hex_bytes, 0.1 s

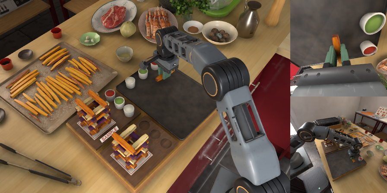R 76 831 794, -1 100 0, -64 0 77, 14. Camera 930, 0 78 63, 100 1 0

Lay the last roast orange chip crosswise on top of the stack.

8AC78079580A8018F8DE2
